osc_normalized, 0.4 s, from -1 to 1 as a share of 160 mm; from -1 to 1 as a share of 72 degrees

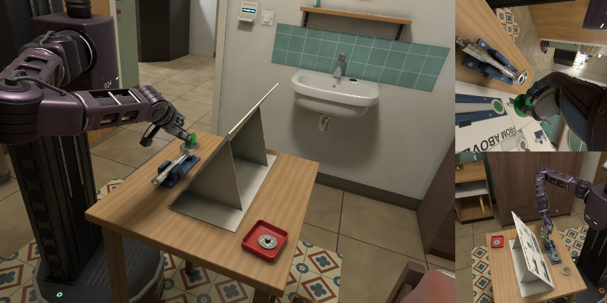R 377 -113 950, 68 37 -64, -60 77 -20, 7, tips 13 28 104, 20 48 105, 5 47 105, -8 35 49, -18 35 44. Base. Camera 541 -871 1356, -5 87 -50, 99 11 9

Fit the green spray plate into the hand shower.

[-0.038, 0.393, 0.116, -0.134, 0.060, 0.170, 1.00, 0.000, 0.000, 0.000, 0.000, 0.000, 0.000, 0.000, 0.000, 0.000, 0.000, 0.000, -0.007, 0.000, 0.000, 0.000, 0.000, 0.000, 0.000]
